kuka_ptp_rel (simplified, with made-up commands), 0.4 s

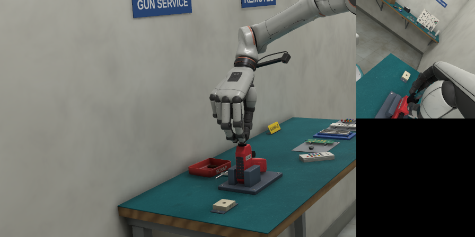R joints 14 23 88 4 100 -145, 583 -2 933, -2 -1 -100, -4 100 -1, 18, tips 20 46 176, 33 86 177, 8 85 176, -14 57 89, -30 56 80. Torso joints 405. Base. Camera -253 1314 1305, 62 -76 -20, -78 -62 -7

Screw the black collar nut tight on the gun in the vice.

PTP_REL {A1 0.72, A2 -13.29, A3 17.63, A4 17.18, A5 -31.49, A6 36.48}
GRIP(3.3)
SET_index({index_x -0.1, index_y -1.0, index_z -0.1})
SET_ring({ring_x 0.2, ring_y 1.0, ring_z -3.7})
SET_little({little_x -0.7, little_y 0.9, little_z -2.6})
